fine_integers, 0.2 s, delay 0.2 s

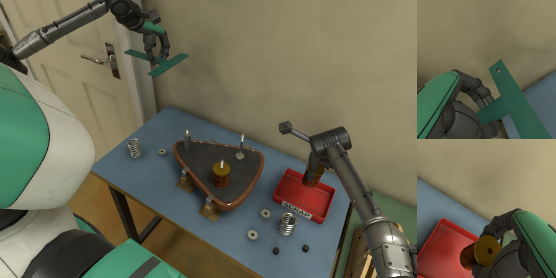R 601 -324 948, -1 -1 -100, 99 -11 -1, 36, tips 15 21 124, 24 72 125, 6 72 125, -10 42 56, -22 42 51. L 622 228 1117, 0 0 -100, -100 0 0, 24, tips 15 -28 124, 24 -67 125, 6 -67 125, -10 -43 56, -22 -42 51. Base. Camera 37 -315 1514, 63 37 -69, 53 -85 2
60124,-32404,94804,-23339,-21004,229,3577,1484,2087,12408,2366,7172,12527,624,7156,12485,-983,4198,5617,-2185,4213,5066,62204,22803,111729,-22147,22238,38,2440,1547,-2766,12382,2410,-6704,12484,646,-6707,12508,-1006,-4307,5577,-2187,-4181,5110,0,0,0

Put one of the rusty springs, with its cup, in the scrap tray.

60270,-36182,89991,-24012,-20279,208,2076,1704,4815,11587,2225,5771,12179,598,5891,12018,-996,4182,5645,-2117,4133,5118,62145,22831,111875,-22144,22231,36,975,1647,-5266,11482,2231,-5414,12091,547,-5507,12008,-1019,-4336,5553,-2125,-4095,5173,-12,-12,-1
